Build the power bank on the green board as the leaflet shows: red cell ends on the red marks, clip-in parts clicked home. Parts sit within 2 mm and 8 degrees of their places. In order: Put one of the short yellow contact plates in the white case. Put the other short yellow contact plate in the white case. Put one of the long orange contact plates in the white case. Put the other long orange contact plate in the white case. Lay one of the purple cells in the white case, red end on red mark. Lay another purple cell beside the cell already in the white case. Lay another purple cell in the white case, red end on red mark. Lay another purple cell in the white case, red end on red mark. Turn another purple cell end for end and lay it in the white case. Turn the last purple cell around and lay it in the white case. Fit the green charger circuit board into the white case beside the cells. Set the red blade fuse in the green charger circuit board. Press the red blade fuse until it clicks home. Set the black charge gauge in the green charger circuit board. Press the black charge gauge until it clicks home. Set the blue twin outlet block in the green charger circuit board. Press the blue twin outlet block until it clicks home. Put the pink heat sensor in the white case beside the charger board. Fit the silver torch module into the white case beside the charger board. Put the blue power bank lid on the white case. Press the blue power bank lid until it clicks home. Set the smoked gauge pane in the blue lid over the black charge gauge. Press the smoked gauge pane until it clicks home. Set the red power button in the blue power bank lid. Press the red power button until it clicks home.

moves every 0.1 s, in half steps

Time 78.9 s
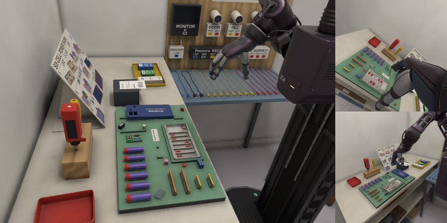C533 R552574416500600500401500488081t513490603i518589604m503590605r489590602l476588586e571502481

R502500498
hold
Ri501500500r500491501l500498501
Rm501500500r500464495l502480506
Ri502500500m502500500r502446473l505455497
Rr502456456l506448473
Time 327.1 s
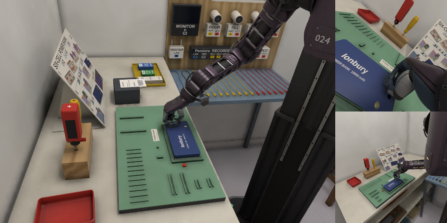C533 R515637438500600494401499484000t514532591i516543592m506537563r492534555l482533550e586579490

R502518498t500503498i500496498
R502526498m500500498r500500498l501500499
R502534498t502511493i502488492m500500497l501500498
R502534498t504520486i504482485r500500498
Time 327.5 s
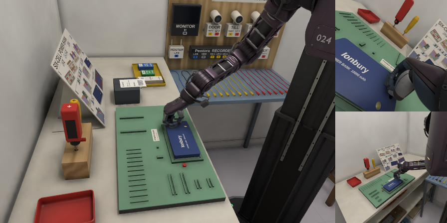C533 R514638438499600493401498484000t514533589i516542590m506537562r492534554l482533549e587579489

Rt505525482i505479481m500500497r500500498l500500498
R502516498i505479482r500500498l500500498
R502504498t505524484i505479483
R502490498t504517490i503486490
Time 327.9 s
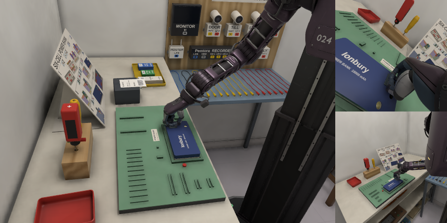C533 R515638438500600493401499484000t514534589i517542590m506537558r492534552l482533546e586579489

R502482498t502502499i500501498m500500502r500500502l500500501
R502480498t501490501i498513501r499501503l500499502
Rt501488502i498514501
Rm500500502r500500502
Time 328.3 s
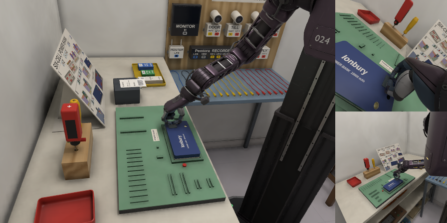C533 R515635438500600494401499484004t515528590i515551591m506537560r491535554l482532548e587579490

Rt499495500l500500501
Rm500500502
Rl500500501
hold
hold
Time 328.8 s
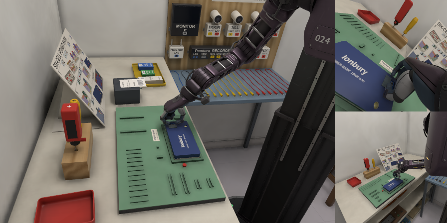C533 R515635438500600494401499484011t514523590i514556591m506537562r492534555l482532549e587578490

R503492488l500501501
R505484473500498500500
R509482451502494500500
R515486428504492500500
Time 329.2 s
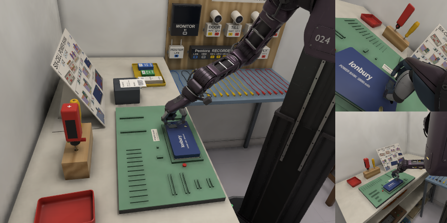C533 R516633434500600494402499482011t514523590i514556591m506537562r492534555l482533550e586580488

R519492404504488500500
R523496387504486500500
R525500379504484502500
R527504379506486501500e482534417
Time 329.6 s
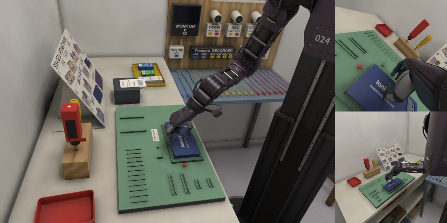C533 R520632414501600497404500474011t514523590i514556591m506537562r492534555l482533550e584587476

R524508391504488502500
R520512410504490500500
R514518436502492500500
R508520459502494500500
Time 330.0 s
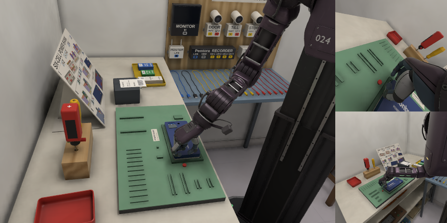C533 R523635396500600500406500467011t514523590i514556591m506537562r492534555l482533550e581591462

R506516479
hold
hold
hold
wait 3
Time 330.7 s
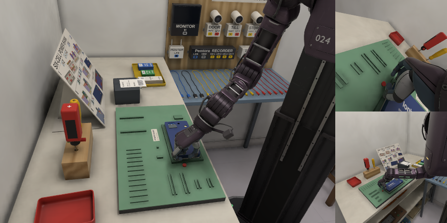C533 R524636394500600500406500466011t514523590i514556591m506537562r492534555l482533550e581592460

R498510500
R498520502500498502500
R498526502
R502526502
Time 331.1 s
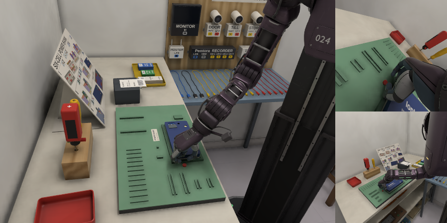C533 R523640395500600500406500465011t514523590i514556591m506537562r492534555l482533550e581592460

R502522500
R502518498t501505500i501495500
R500510498
R500506498
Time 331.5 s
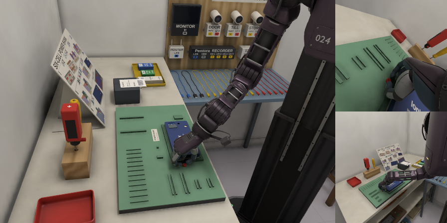C533 R523643395500600500406500465006t514526590i515553592m506537562r492534555l482533550e582592460

Ri500495500
Ri500495500
Rt500501500i500495500
Rt500496500i501495500
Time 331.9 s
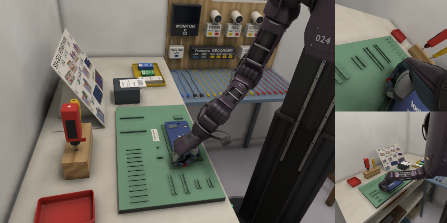C533 R523643395499600500406499465002t515528590i515548592m506537562r492534555l482533550e582592460

Rt500500499i500498498
Rt501504498i501497497m500500497r500500498l501500498
Ri500497498
Rt500504499r500500498
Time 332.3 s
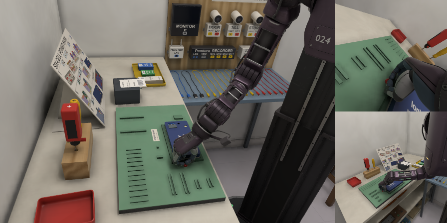C533 R523643395499600500406500465000t515530589i516544590m506537560r492534554l482533549e582592460

R502496498i500498500m500500497r500500498l500500498
R504490500t499502500i500498500r500500498
R502480500t500502500m500500497r500500498l500500498
R502472500t500502500i500498500m500500497r500500498l500500498
